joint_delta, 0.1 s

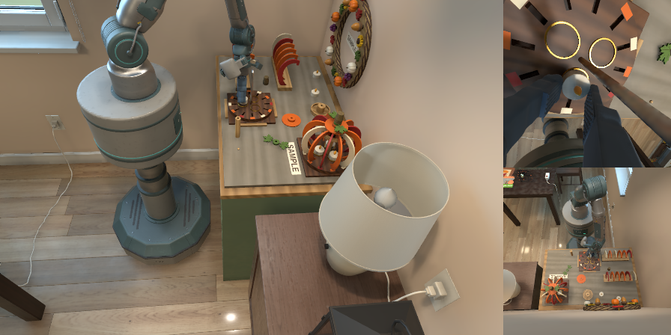R joints -21 37 128 -41 28 -121, 419 67 896, 1 -33 -94, 1 -94 33, 34. Torso joints 256. Base. Camera 321 -988 1755, 10 63 -77, 99 -8 6

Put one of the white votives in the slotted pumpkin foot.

R508497503513492480466 B500500500
